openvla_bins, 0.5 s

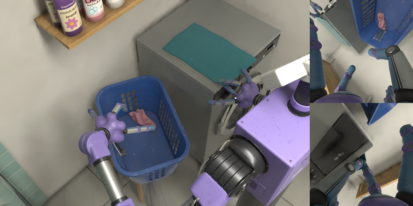R 355 -88 1711, -65 -40 64, -28 -66 -69, 0, tips 0 -5 181, 130 0 169, 0 9 181, -130 0 169. L -141 65 1472, 30 -30 90, -15 92 36, 59, tips 0 39 179, 144 0 160, 0 -39 179, -144 0 160. Camera 2226, -5 -58 -81

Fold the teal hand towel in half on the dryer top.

103 82 100 104 143 123 1 128 128 128 119 128 134 128 128 128 137 128 132 128 128 128 128 128 128 77 128 128 128 128 128 128 128 128 128 128 128 128
